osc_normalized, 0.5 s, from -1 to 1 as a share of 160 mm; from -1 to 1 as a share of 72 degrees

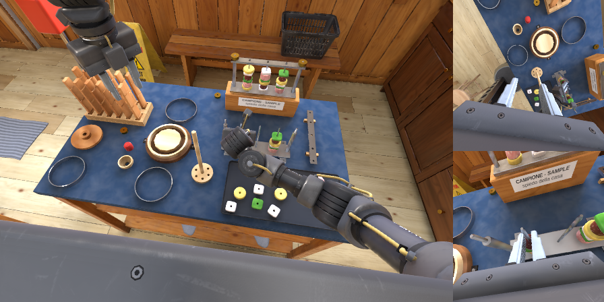R 617 17 97, 72 -2 -70, -3 -100 -1, 13. L 465 280 421, 0 0 -100, 78 -62 0, 44. Base. Head 7 58. Camera 117 8 757, 53 6 -85, 12 -99 0

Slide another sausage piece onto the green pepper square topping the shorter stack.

[-0.032, 0.001, 0.083, 0.000, 0.000, 0.000, 0.76, 0.000, 0.000, 0.000, 0.000, 0.000, 0.000, 0.19, 0.000, 0.000, 0.000, 0.000, 0.000]
